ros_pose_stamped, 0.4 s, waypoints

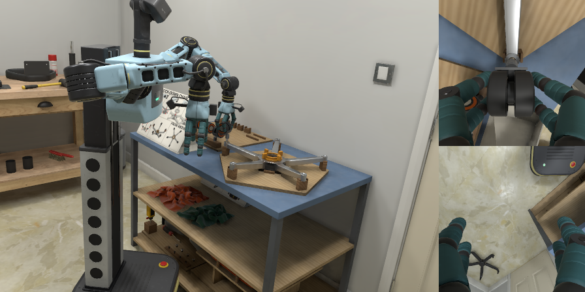R 324 -401 1059, 0 0 -100, 0 100 0, 112, tips 19 -66 131, 19 66 131, -19 66 131, -19 -66 131. L 377 345 915, -4 4 -100, -47 -88 -2, 42, tips 18 28 130, 19 -30 131, -19 -30 131, -19 29 130. Base. Camera 439 -1437 1398, -4 95 -31, 99 7 7
right_pose: {position: {x: 0.3236, y: -0.4008, z: 1.0594}, orientation: {x: 0.000, y: -1.000, z: 0.000, w: 0.001}}
right_gripper: {position: 0.1117}
right_thumb: {thumb_x: 0.0186, thumb_y: -0.0659, thumb_z: 0.1312}
right_index: {index_x: 0.0186, index_y: 0.0657, index_z: 0.1312}
right_middle: {middle_x: -0.0186, middle_y: 0.0657, middle_z: 0.1312}
right_ring: {ring_x: -0.0186, ring_y: -0.0657, ring_z: 0.1312}
left_pose: {position: {x: 0.3771, y: 0.3451, z: 0.9145}, orientation: {x: -0.970, y: 0.242, z: 0.022, w: 0.014}}
left_gripper: {position: 0.0420}
left_thumb: {thumb_x: 0.0181, thumb_y: 0.0282, thumb_z: 0.1298}
left_index: {index_x: 0.0186, index_y: -0.0300, index_z: 0.1307}
left_middle: {middle_x: -0.0186, middle_y: -0.0298, middle_z: 0.1309}
left_ring: {ring_x: -0.0186, ring_y: 0.0285, ring_z: 0.1304}
base: {forward: 0.0000, left: 0.0000, turn_left: 0.000}

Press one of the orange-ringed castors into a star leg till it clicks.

right_pose: {position: {x: 0.3236, y: -0.4009, z: 1.0594}, orientation: {x: 0.000, y: -1.000, z: 0.000, w: 0.001}}
left_pose: {position: {x: 0.3767, y: 0.3447, z: 0.9124}, orientation: {x: -0.970, y: 0.242, z: 0.022, w: 0.014}}
left_gripper: {position: 0.0270}
left_thumb: {thumb_x: 0.0181, thumb_y: 0.0021, thumb_z: 0.1207}
left_index: {index_x: 0.0186, index_y: 0.0121, index_z: 0.1110}
left_middle: {middle_x: -0.0186, middle_y: 0.0114, middle_z: 0.1112}
left_ring: {ring_x: -0.0186, ring_y: -0.0116, ring_z: 0.1115}
base: {forward: 0.0001, left: -0.0001, turn_left: 0.000}
